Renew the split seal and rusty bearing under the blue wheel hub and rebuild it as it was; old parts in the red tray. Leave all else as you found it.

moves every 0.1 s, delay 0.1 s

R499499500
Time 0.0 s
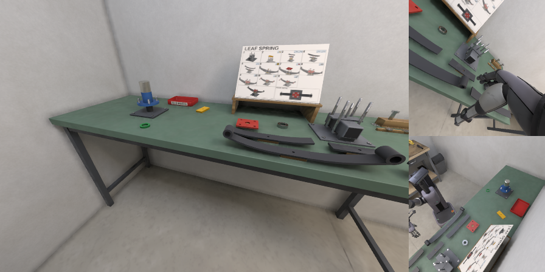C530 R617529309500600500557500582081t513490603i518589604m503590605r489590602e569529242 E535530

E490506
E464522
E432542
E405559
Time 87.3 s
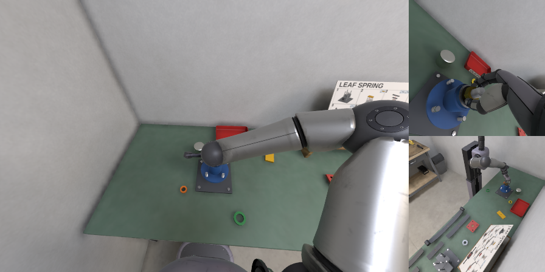C549 R512621325500600500513501599024t512521604i520557605m505558605r491536547e571537284 E504549

R500499500501430500500e545508472
R500499500501441500500
R500499500501455500500t500518495i499492498m500492498
R500499501501474500500t500506498i500497499m500497499
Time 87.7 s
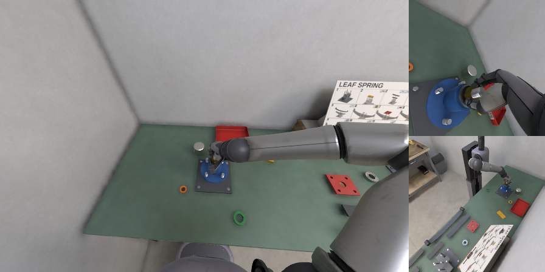C549 R511621325500600500451501587024t512522604i520558605m505558605r491536547e581539278 E504549

R500499501501490500500t500499500i500501500m500501500
R500499501500508500500t500498500i500502500m500502500
R499500501500523500500t500497500i500503500m500503500
R499500500500542500500t500496500i500504500m500504500e489503513
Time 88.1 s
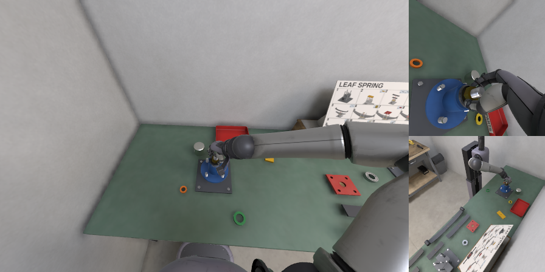C549 R512621325500600500446500584029t512519604i521561605m505561605r491536547e582538276 E504549

R499500500500558500500t500492500i499508500m500506500r500499504
R499499500501570500500t500494500i499508500
R498498501501575500500i499503500r500499504e447495531
R498498500501576499500r500499504
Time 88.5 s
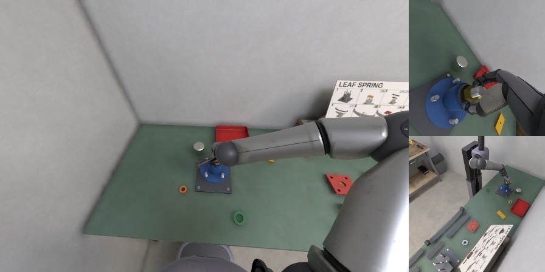C549 R512621325500600499515501599042t512512604i520568605m505566605r491535551e571537284 E504549

R499499500501576499500i500498500r500499504
R499499499501576499500
R499499498501576499500r500499502
R499499498500576500500
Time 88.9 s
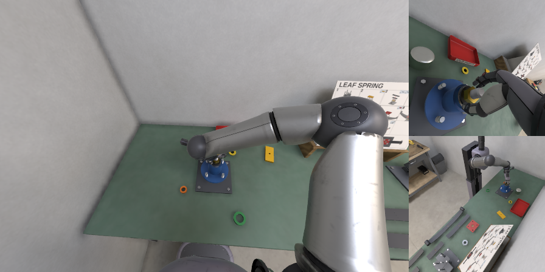C549 R512621326500600500586500551042t512512604i520567605m505567605r491534555e554540292 E504549

R499499498500575500500
R499500499500575500500
R499500499500575499500
R499500499500576499500
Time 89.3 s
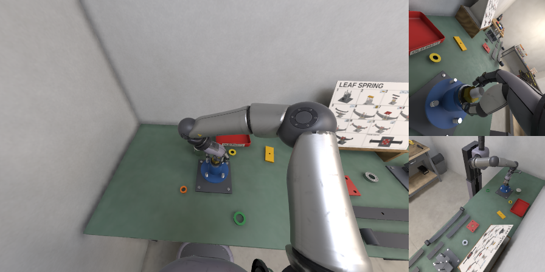C549 R512621325500600500597501477042t512512604i520566605m505567605r491533555e547544296 E504549

R499499499500576500500
R500499499500576500500
R500499499500575500500
R500499499500575500500
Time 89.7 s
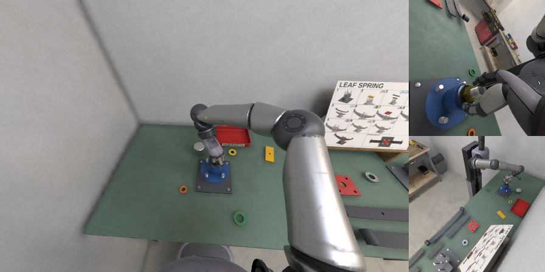C549 R512621325500600501534501406042t512512604i520566605m505567605r491533555e550552298 E504549

R500499499500576500500e550513492
R500499499500576500500e559514486
R500499499500576500500e564514479
R500499499500576500500
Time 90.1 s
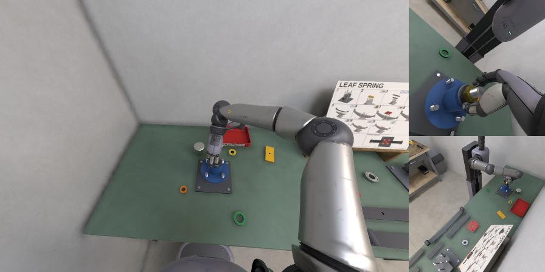C549 R512621325501600501450501414042t512512604i520566605m505567605r491533555e567555294 E504549

R499498499500576501500
R498498499500576501500
R498498499500573501500t500504500i500496500m500496500
R498498499500561502500t500512500i500488500m500489500
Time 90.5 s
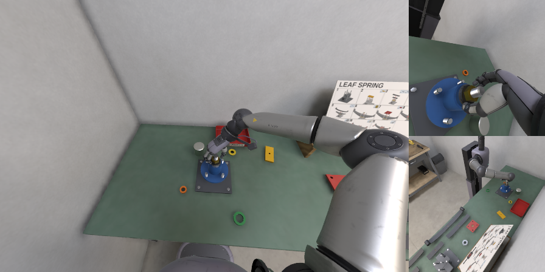C549 R512621325502600501401502483041t512512604i520566605m505566605r491533555e582550283 E504549

R498498499500547502500t500509501i500491501m500491501
R498499500500528502500t501507500i500498500m500498500
R499499500500514501500t502513497i499496498m500496498r500500498
Rt503524492i499491497m500491495
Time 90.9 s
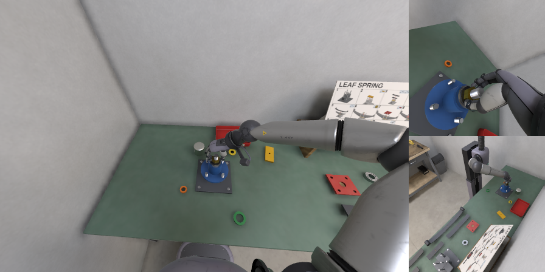C549 R512620325500600500403500525027t512520604i520559605m505560605r491533555e583542278 E504549

Rt503524491i499490497m500489495r500500497
Rt503525491i499486497m499486495
Rr500500498
Rt503525491m499486495r500500498
Rr500500498
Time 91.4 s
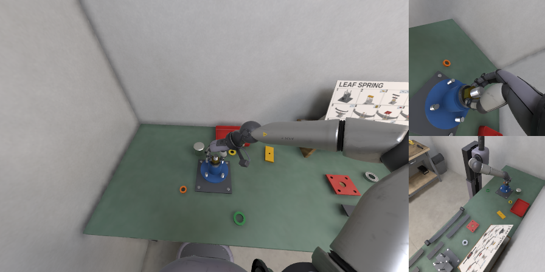C549 R512620325500600500403499526024t512521604i520558605m505559605r491534551e583542278 E504549

hold
R499499500500498500500t503526490r500501498
R499499500500489499500
R499499500500477499500
R498500500500458499500i498487496r500501498
